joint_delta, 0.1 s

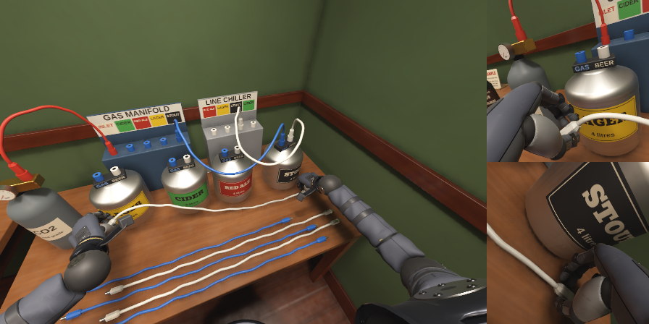R joints 10 42 -13 86 27 -47 3, 564 -435 17, 11 -23 -97, 99 11 8, 22, tips 15 28 125, 24 66 125, 6 65 125, -9 40 66, -21 39 60. L joints 16 55 -45 127 -17 -80 108, 516 296 164, 57 -2 -82, -63 -65 -42, 12, tips 14 -33 124, 24 -60 125, 6 -60 125, -10 -43 56, -22 -42 51. Torso joints 705. Base. Camera 130 -22 682, 71 -20 -68, -27 -96 0

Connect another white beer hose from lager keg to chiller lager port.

R500499500498500502499491t500506500i500496500m500496500r500500499l500500500 L501499500500500500500488t503478492i498510496m499509495r500501500l501501500 B500500500
